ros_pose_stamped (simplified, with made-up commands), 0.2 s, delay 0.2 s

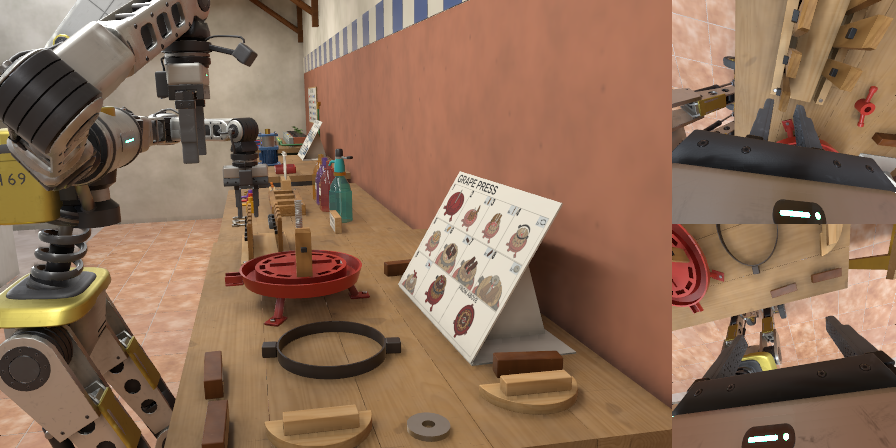R 260 -270 372, 0 0 -100, 0 -100 0, 110. L 318 325 159, 0 0 -100, 100 1 0, 29. Base. Camera 349 -1135 445, 13 97 -22, 99 -14 -3
right_pose: {position: {x: 0.2602, y: -0.2700, z: 0.3722}, orientation: {x: -1.000, y: 0.001, z: 0.001, w: 0.000}}
right_gripper: {position: 0.1100}
left_pose: {position: {x: 0.3177, y: 0.3246, z: 0.1589}, orientation: {x: 0.704, y: 0.711, z: -0.003, w: 0.001}}
left_gripper: {position: 0.0290}
base: {forward: 0.0000, left: 0.0000, turn_left: 0.000}

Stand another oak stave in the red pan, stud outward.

left_pose: {position: {x: 0.3177, y: 0.3246, z: 0.1533}, orientation: {x: 0.703, y: 0.711, z: -0.002, w: 0.001}}
base: {forward: -0.0001, left: 0.0000, turn_left: 0.000}
